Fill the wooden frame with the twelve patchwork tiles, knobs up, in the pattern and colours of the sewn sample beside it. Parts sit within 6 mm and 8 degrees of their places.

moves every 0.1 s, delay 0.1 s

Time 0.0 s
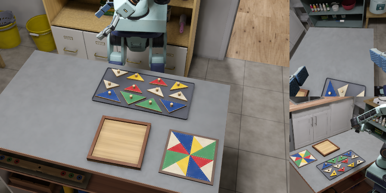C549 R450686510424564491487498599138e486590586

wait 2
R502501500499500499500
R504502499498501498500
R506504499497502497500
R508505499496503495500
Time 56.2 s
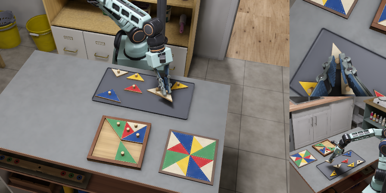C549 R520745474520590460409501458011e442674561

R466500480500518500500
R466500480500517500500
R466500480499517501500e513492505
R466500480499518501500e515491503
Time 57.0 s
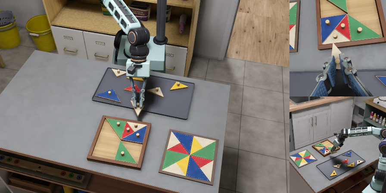C549 R489745456496590456401501510011e450669563

R466500480500518500500
R466500480500518500500
R466501480500517501500
R466503480499517501500
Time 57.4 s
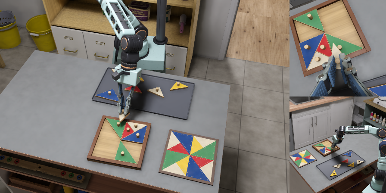C549 R474745447484590459407500537011e452670557

R468507481499517500500
R471510483500515500500
R477512486500511501500
R485512491499507501500
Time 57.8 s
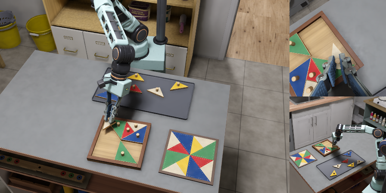C549 R461748439475590465418500557011e452674548

R493509496499504500500
R498506499
hold
hold
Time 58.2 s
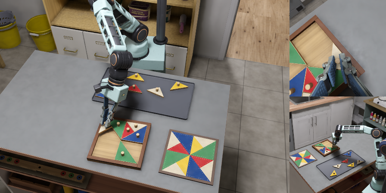C549 R458752437473590465421500562011e451677544

R500500500
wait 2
R500501500500500501500
R501502499
R501503499
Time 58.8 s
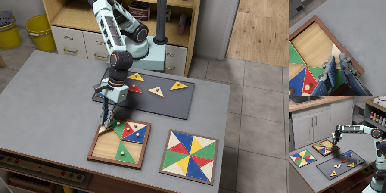C549 R458752437473590465421500562011e451677544

R500504500
R500505500
R500505501
R500505502
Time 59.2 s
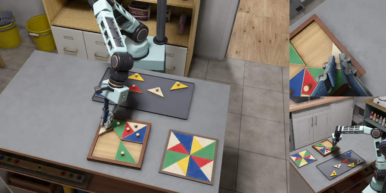C549 R458754437472590465421500562011e451677544

R499504502
hold
hold
hold
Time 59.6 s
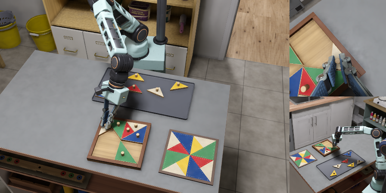C549 R458756437473590465421500561011e451677544

R500501500500500500510
R500501500500500500508
hold
hold
R500499500
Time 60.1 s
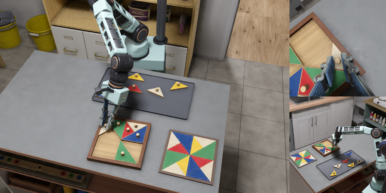C549 R458756437473590465421500561020e451677544

R500496500
R500491500500500500510
R500487500
R504485503500499500500
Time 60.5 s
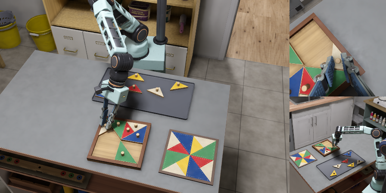C549 R458754437473590465421500562021e451676544

R510485508500497500500
R520486516500494500500
R530488523500491500500e507485524
R538491529500489500500e509484528
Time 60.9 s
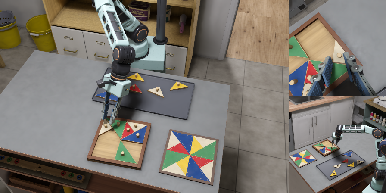C549 R463748441475590464418500558030e453673549

R541496532500488500500e512484530
R542500533500487500500
R543501533501487500500
R543500533501487500500
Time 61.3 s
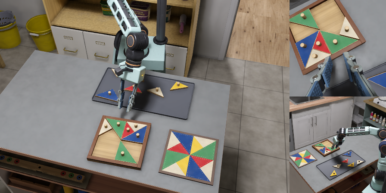C549 R480745455481589459409500542030e459666563

R543500533501487499500e505493524
R542500533501487499500e494498517
R542500532501487499500
R543500533500487499500
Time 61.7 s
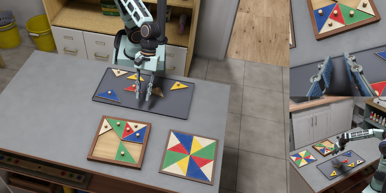C549 R499746470489589456403500523030e462662573

R543500533500487499500
R543500533501487500500
R544502534501487500500
R543504533501487499500e500501498
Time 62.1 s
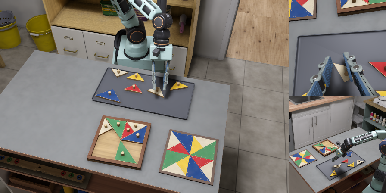C549 R517746484498589454400500504030e457663575

R539507530501488499500e502500497
R533510525501490499500e500502489
R523510517501493499500e499502488
R514509510501496499500e501501493
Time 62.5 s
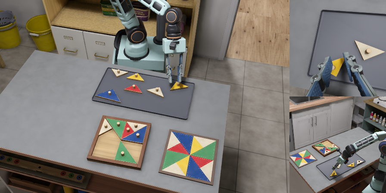C549 R534749498506589455401500486030e458663573

R506507505500498500500
R501504501
hold
hold
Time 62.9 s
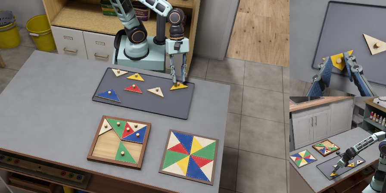C549 R538752500508589455402500482030e459664572

R501500500
hold
R500504500
R499510499
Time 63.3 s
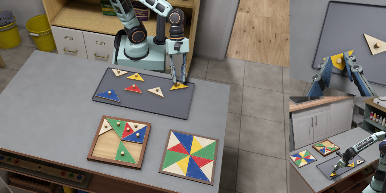C549 R538752500508589456402500482030e459663572

R499513499
R499512500
R500509501500500500470
R500505500
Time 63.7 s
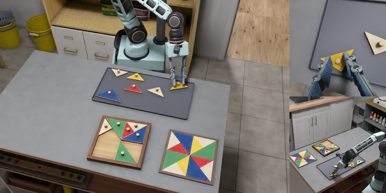C549 R538757500508589456402500482030e461663572

hold
hold
hold
hold
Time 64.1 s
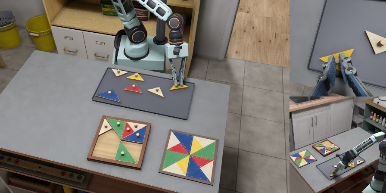C549 R538758500508589456402500482012e462663572

hold
R500497500
R500492500
R500487500
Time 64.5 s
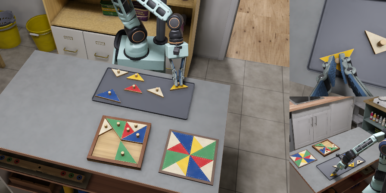C549 R538757500508589456402500482011e461663572

R499483499
R493481494500501500500
R486482487500503500500e490503501
R477484478500504500500e490503502
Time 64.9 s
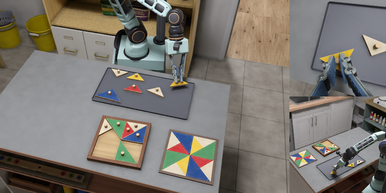C549 R536749498508589456401500483011e456665571

R469488470500505500500e490504500
R462493465500506500500e490504498
R460498463500506500500e493503497
R460500463499507500500
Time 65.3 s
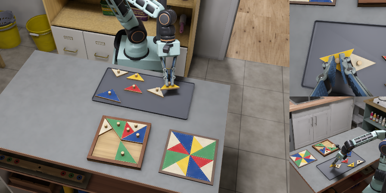C549 R524745487505590456401501490011e452666571

R460500462499507501500
R460499462499506501500
R460499461499506500500
R460499462499507500500
